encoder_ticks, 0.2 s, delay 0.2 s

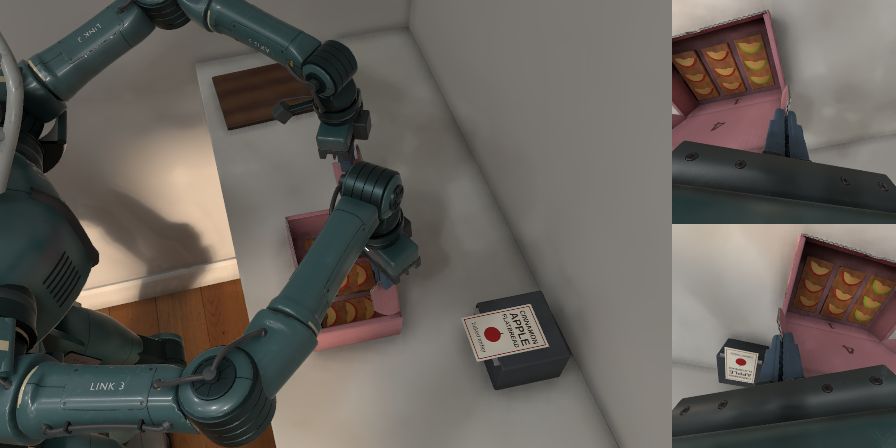R joints 105 22 -95 72 -83 90 23, 568 -109 1036, 13 0 -99, -45 89 -6, 2. L joints 113 23 -109 75 -73 82 24, 564 121 1035, 13 0 -99, 41 91 6, 2. Torso joints 367. Base. Camera 388 -658 1932, 12 59 -80, 98 -21 -1
3241,2296,962,2869,1109,3069,2309,2,3333,2306,811,2900,1219,2983,2320,2,367,0,0,2048

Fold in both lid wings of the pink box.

3263,2392,925,3159,949,2946,2843,0,3416,2372,728,3186,1050,2816,2879,0,366,0,0,2048
